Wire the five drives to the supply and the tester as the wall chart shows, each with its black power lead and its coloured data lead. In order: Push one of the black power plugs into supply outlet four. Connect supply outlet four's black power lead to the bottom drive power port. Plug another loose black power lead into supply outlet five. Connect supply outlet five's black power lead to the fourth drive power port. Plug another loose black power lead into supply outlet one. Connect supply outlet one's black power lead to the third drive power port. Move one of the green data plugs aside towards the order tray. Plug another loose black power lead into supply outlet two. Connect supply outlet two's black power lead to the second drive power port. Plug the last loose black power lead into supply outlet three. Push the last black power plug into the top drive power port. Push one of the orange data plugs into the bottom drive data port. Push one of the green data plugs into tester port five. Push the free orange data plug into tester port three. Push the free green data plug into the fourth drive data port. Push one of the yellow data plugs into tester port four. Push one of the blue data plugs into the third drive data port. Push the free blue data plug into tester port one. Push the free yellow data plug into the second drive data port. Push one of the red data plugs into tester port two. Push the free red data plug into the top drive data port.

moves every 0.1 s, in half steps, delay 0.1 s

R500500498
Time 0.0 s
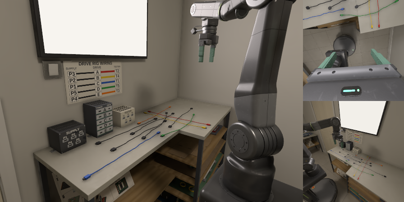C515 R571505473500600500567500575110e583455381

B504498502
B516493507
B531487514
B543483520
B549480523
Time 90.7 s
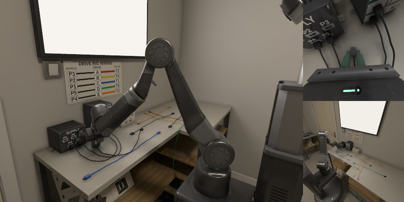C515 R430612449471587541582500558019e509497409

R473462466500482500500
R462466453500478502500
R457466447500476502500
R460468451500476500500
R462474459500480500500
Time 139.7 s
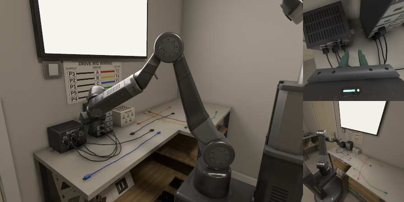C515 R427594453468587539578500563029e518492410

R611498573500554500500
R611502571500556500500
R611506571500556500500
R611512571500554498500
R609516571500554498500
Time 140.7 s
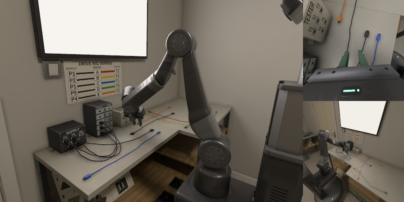C515 R485600491516587547594500467029e530488423

R572526548500536498500
R549524534500524498500
R528520522502512500500
R515514511502504500500
R506508505
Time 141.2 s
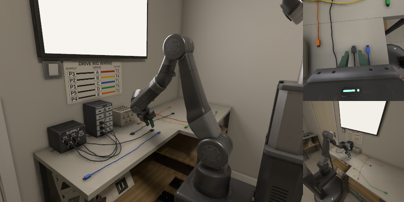C515 R502607503529587540581500441029e529491432

R502504502
R502502500
hold
hold
hold
hold
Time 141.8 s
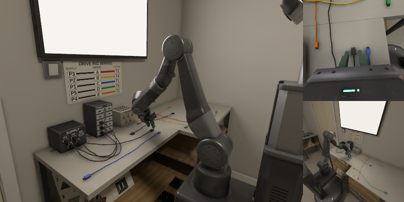C515 R503608504530586541581500441029e528491433

R500500498
R498500498
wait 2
R504518500
R504534502500498500500
R502530504
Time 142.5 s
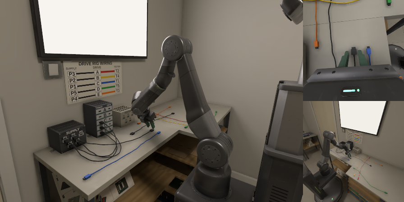C515 R503610503530586541581500441029e527492434

R502516502
R502508500
hold
hold
R502500500500500500471
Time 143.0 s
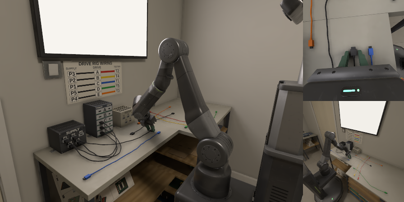C515 R503615504529586541581500442029e525494437

hold
hold
hold
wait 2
R500488496500498500500
R495466494500494500500
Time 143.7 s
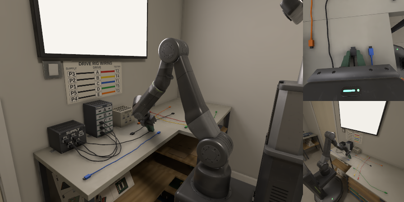C515 R503614504529586541581500442019e525494437

R479454488500484500500
R458456476500470500500
R441460467500458500500
R433462464500450500500
R428464462500448500500
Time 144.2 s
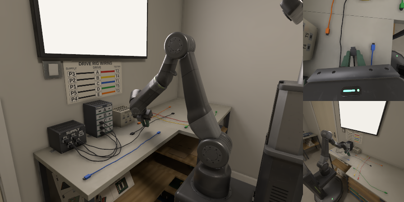C515 R493604499518586547594500465019e530490429

R426466460500448502500
R426464460500448502500
R426464460500446500500
R426464460498446500500
R426466460498448500500
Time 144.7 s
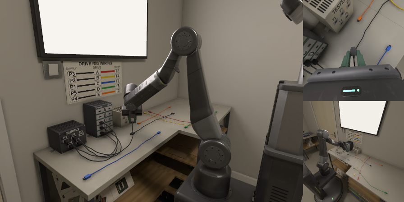C515 R472594488493586550599499514019e534486420

R426466462500448502500
R428464462500446502500
R428464460500446500500
R426466462500448500500
R429478470500452500500
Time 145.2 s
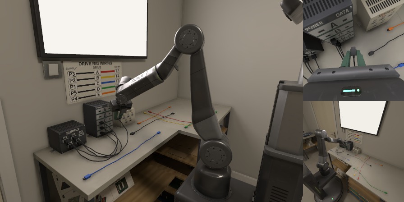C515 R452585478470586541580500560019e537485416

R436492481500458500500
R447502495500466500500
R462506503500478500500
R477506508500490502500
R487502507500496502500
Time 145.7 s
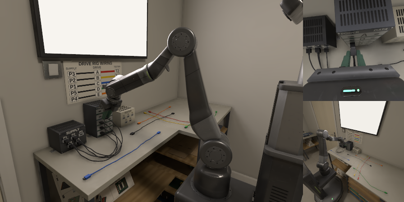C515 R437584475460586530558499581019e531487417

R494500505
R498498502
hold
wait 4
R502498502
hold
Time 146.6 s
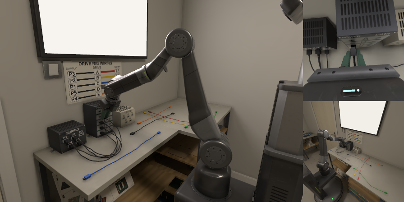C515 R436584476459586529558500582019e529488418

R502498500
hold
hold
R494498505
R489498507498500500500
R487500509
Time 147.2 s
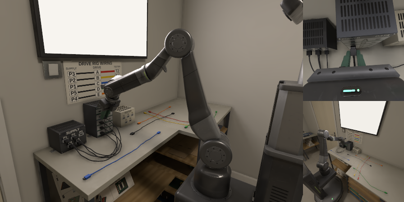C515 R435584477459586529558500582019e528488419

R489500507
R489498509
R487498509
R479498514
R475498518
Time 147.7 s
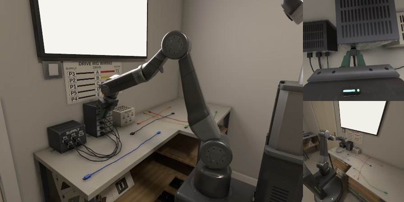C515 R432584479460587528558501582019e525490420

hold
R485498511
R494498505
R504498498
R506498497
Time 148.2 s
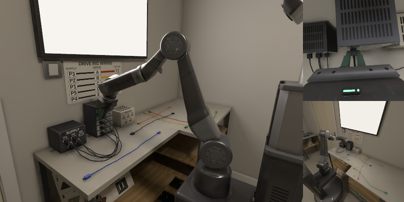C515 R431584479460587528558501582019e524490421

hold
hold
R504498500500500498510
hold
hold
hold
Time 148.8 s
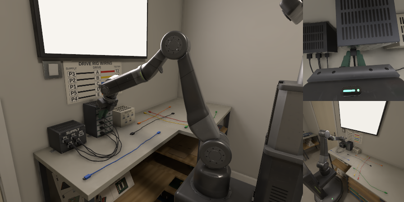C515 R431584479459587528557500582019e525490420

hold
hold
R504496498
R513482493500496502500
R527472490500490502500
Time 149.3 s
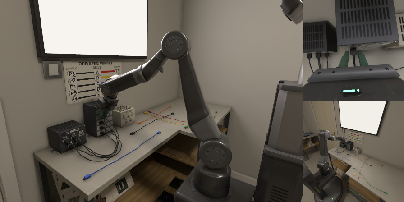C515 R432584479459587528557500582029e525490420

R540480495500480500500
R546500500500470498500
R549514504500462500500
R551518506500458500500
R555522507500458500500
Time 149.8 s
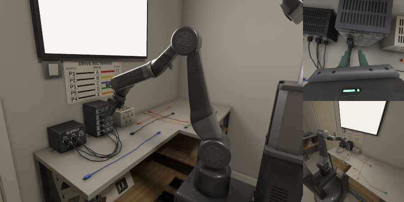C515 R443583478453587517535500594029e535486420

R555522507500456500500
R557524507500454500500
R557524507500450500500
R559526509502448500500
R557526511502448500500
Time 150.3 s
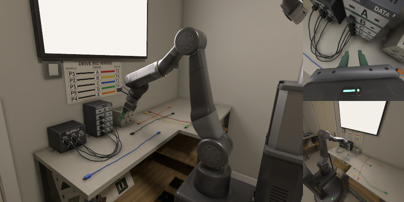C515 R458590480450586496492500600029e539486425

R555526511500448500500
R552528516500446500500
R546528520500446500500
R540528523500448498500
R531528529502448498500
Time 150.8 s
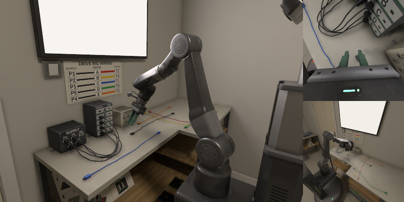C515 R472597485457586472446500584029e538489436

R519526534502450500500
R511526533500456500500
R506526528500462500500
R501524516500474500500
R498522504500484500500
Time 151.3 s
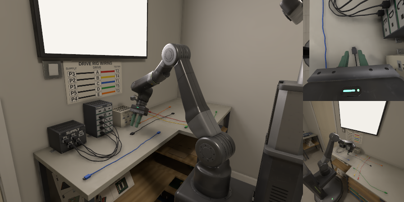C515 R476605493472586458417500555029e529498451

R498516496
R499510494
R500506496
hold
R500500498
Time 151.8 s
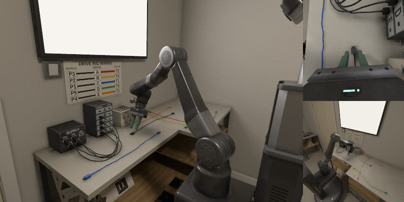C515 R475608493474586457414500551029e527500453

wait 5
R500500496
hold
hold
hold
R500512496
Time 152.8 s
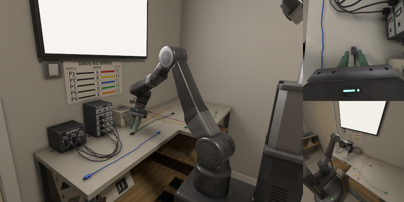C515 R475608492474586457414500552029e526500453

R497524492500498500500
R495526492
R497518494
R500512496
R500508496
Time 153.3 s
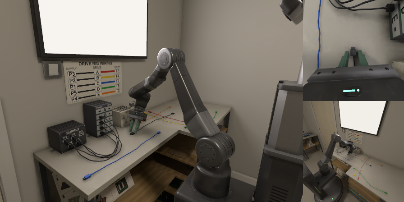C515 R474613491475586456414500551029e524502455

hold
hold
R502498498502498500471
hold
R500498498500500500500
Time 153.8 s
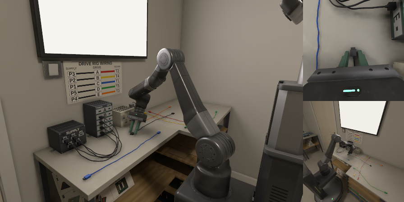C515 R474615491475587457414500550029e524503455

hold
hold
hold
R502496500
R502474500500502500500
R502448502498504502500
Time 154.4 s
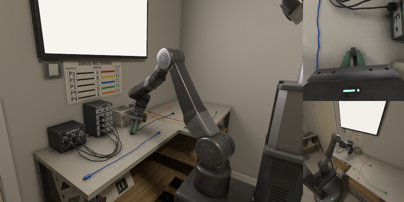C515 R474614491475587457414500551019e524503455

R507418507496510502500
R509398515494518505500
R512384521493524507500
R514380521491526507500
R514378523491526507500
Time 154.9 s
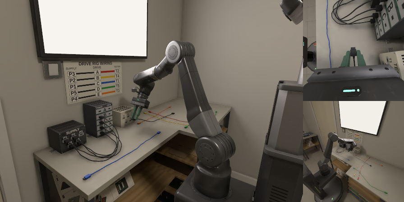C515 R476589495465583457422500563020e534495448

R514380525493526507500
R514380525495526506500
R516380525495528506500
R516380527495528506500
R517382529495528508500
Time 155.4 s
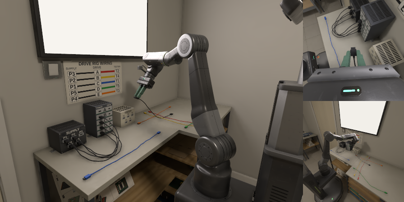C515 R480556502450578463441500581019e545489441

R517382529497528506500
R517382529497528506500
R517380529497528506500
R517382529497528508500
R514386525499528506500
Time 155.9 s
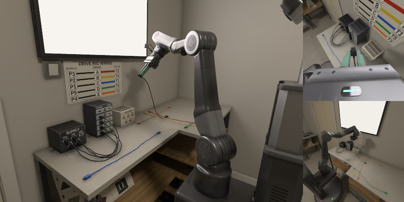C515 R485524511437574476464500593019e552486436

R507396515499526506500
R491418493499518506500
R473440470500512504500
R451464440500508502500
R435484417
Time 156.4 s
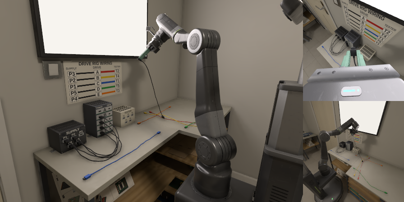C515 R482502510431571487482500598019e554485433

R426506408500504500500
R428526410502508498500
R437554421502512496500
R446576432501518494500
R451592444499520492500
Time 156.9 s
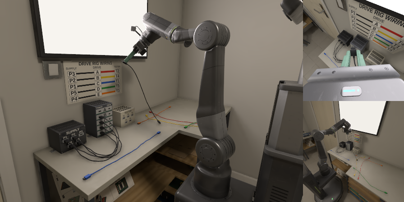C515 R463509488431572493490500599019e556481417

R453596448499522492500
R456600452499522492500
R457600449501522492500
R457600449501522492500
R458600451499522492500
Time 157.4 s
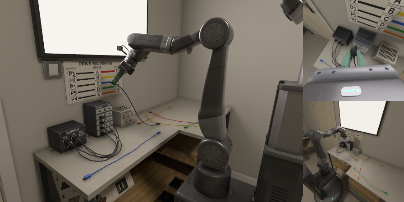C515 R451536474437577507511500599019e559481411

R458602453497522492500
R460602455497522494500
R460604455499522494500
R460604455497522492500
R460604455497522492500
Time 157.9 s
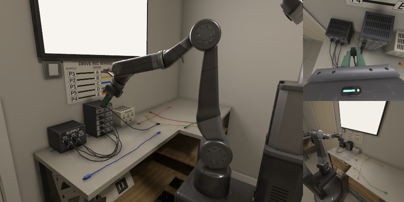C515 R439565462445582518531500595019e549482411

R462604457497522494500
R462604457495522494500
R460600459495522494500
R457584470498520496500
R456564482498518498500
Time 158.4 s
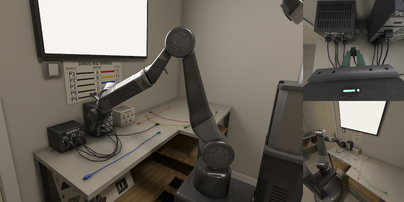C515 R427593450456586526549499587019e527488411

R459538495498514498500
R468516505498510500500
R481504508
R491498507
R494498505
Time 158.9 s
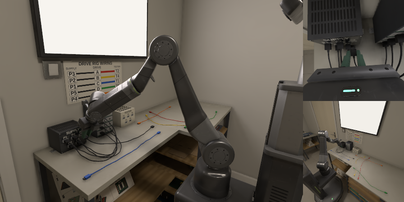C515 R418600450459586529557500582019e513495411

R498498504
hold
hold
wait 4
R504498502
hold
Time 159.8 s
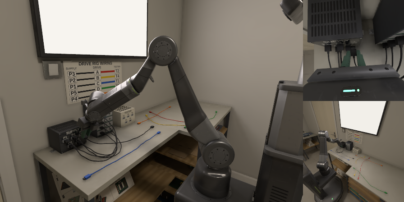C515 R418600451459586529557500582019e512495411

hold
hold
R492498505
R485498507
R485498509502502500500
R489498509
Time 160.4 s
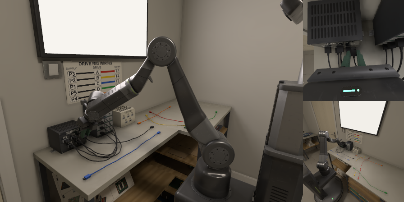C515 R416600452459586529557500582019e511496412

R489498509500500500500
R487498511
R483496514
R479496516
R479496516
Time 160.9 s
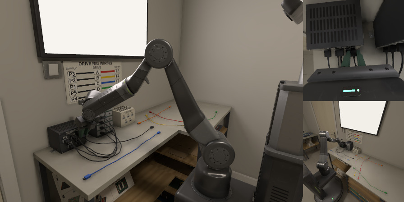C515 R414601453461588528558499582019e508498413

R481494514
R492496505
R502496498
R504494498
R504494500
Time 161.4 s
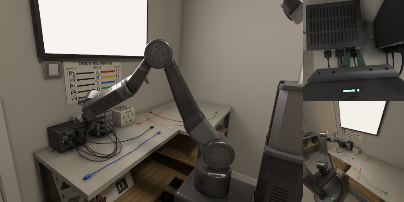C515 R413601454460587529558500581019e509498413

hold
hold
R498494504
R493494507
R485494511
R477494516
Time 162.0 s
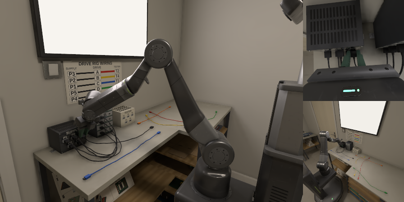C515 R413601454460587529558500581019e508498413

R477496516
R481496514
R498500502
R510500495
R511500493
